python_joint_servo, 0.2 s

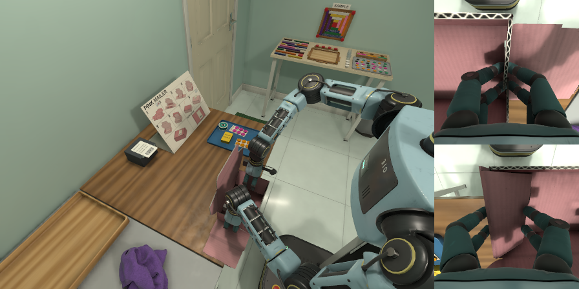R joints 83 29 -118 95 81 -56 -20, 432 -103 816, 0 5 -100, 1 100 5, 51, tips 18 -34 131, 19 34 131, -19 34 131, -19 -34 131. L joints 17 10 -34 88 17 -97 -57, 434 104 779, 0 0 -100, 1 100 0, 0, tips 18 4 130, 19 -8 130, -19 -4 130, -19 8 130. Torso joints 756. Base. Camera 343 461 1636, 29 -62 -72, -90 -43 0
right.servo_j([1.440, 0.505, -2.066, 1.653, 1.409, -0.984, -0.348])
right.gripper.move(0.051)
right.move_thumb(0.018, -0.034, 0.131)
right.move_index(0.019, 0.034, 0.131)
right.move_middle(-0.019, 0.034, 0.131)
right.move_ring(-0.019, -0.034, 0.131)
left.servo_j([0.302, 0.167, -0.600, 1.532, 0.305, -1.687, -0.993])
left.gripper.move(0.000)
left.move_thumb(0.018, 0.004, 0.130)
left.move_index(0.019, -0.008, 0.130)
left.move_middle(-0.019, -0.004, 0.130)
left.move_ring(-0.019, 0.008, 0.130)
torso.move(0.756)
base.move(0.000, 0.000, 0.000)

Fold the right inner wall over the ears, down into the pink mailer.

right.servo_j([1.429, 0.470, -2.080, 1.627, 1.386, -1.006, -0.321])
right.gripper.move(0.052)
right.move_thumb(0.018, -0.033, 0.131)
right.move_ring(-0.019, -0.035, 0.130)
left.servo_j([0.301, 0.166, -0.602, 1.523, 0.304, -1.678, -0.994])
left.move_thumb(0.019, -0.020, 0.114)
left.move_index(0.018, 0.028, 0.101)
left.move_middle(-0.019, 0.032, 0.101)
left.move_ring(-0.020, -0.028, 0.102)
